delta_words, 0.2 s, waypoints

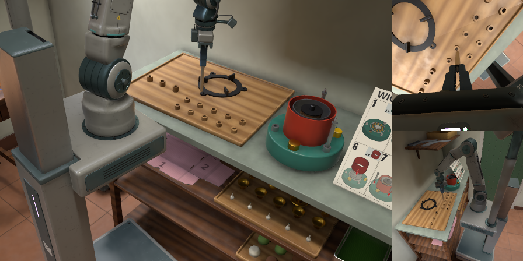R 50 591 1216, 0 100 0, 5 0 -100, 7. Base. Camera 786, 3 59 81, 100 -4 0

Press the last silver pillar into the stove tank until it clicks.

R right 51 up 6 near 45 tipaway 0 close 7 B500500500
